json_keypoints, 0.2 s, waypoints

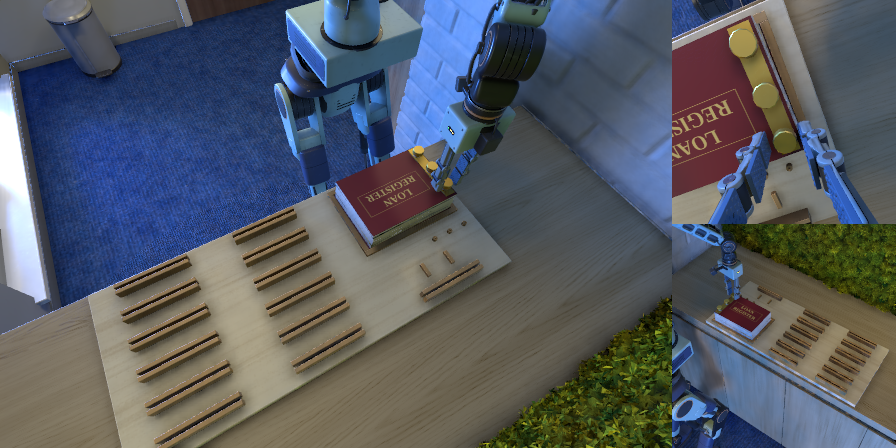R 458 -18 111, 1 0 -100, 12 99 0, 33. Base. Camera 716 -445 687, -41 26 -87, 49 87 3
{"arm": {"points": [457.2, -18.3, 231.4, 454.9, -44.4, 111.3, 461.1, 8.5, 111.5]}, "base": [0.0, 0.0, 0.000]}

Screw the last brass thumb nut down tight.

{"arm": {"points": [456.7, -17.9, 231.4, 467.0, -43.1, 111.5, 448.9, 7.2, 111.3]}, "base": [0.1, 0.0, 0.000]}
